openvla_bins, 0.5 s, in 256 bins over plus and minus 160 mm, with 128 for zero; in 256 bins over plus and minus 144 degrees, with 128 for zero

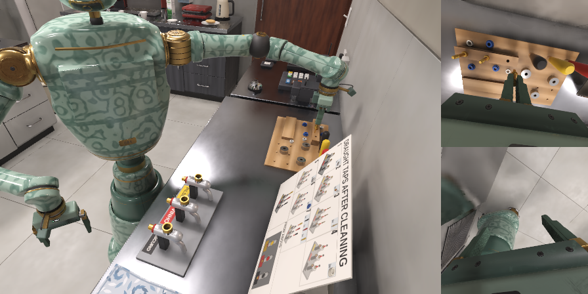R -487 282 821, -3 79 61, -90 25 -35, 110. L 393 -106 1026, -2 79 61, -36 56 -74, 7. Base. Camera 1561, 2 -79 -61

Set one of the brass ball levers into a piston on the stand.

128 128 128 128 128 128 255 62 158 72 128 138 135 0 128 128 128
